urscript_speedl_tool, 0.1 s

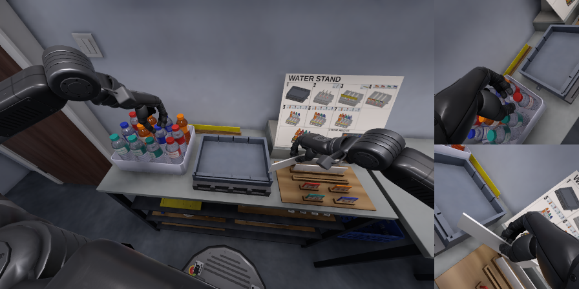R 280 431 325, -4 99 13, -36 -13 92, 0, tips 15 39 124, 23 54 125, 6 53 125, -10 42 56, -22 42 51. L -194 304 356, 0 100 0, -51 0 -86, 16, tips 15 -31 125, 24 -62 125, 6 -62 125, -10 -40 66, -21 -39 60. Base. Head 19 45. Camera 586, -1 74 67, 100 2 0

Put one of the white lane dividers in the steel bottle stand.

speedl(in_tool([0.168, 0.152, 0.003, 0.09, 0.10, -0.93]), a=5) # right
rq_move(255) # right
set_thumb([0.000, 0.000, 0.000]) # right
set_index([0.000, 0.000, 0.000]) # right
set_middle([0.000, 0.000, 0.000]) # right
set_ring([0.000, 0.000, 0.000]) # right
set_little([0.000, 0.000, 0.000]) # right
speedl(in_tool([0.008, 0.003, 0.007, 0.00, 0.00, 0.00]), a=5) # left
rq_move(212) # left
set_thumb([0.000, 0.000, 0.000]) # left
set_index([0.000, 0.000, 0.000]) # left
set_middle([0.000, 0.000, 0.000]) # left
set_ring([0.000, 0.000, 0.000]) # left
set_little([0.000, 0.000, 0.000]) # left
set_base([0.000, 0.000, 0.00])
set_head([0.00, 0.00])
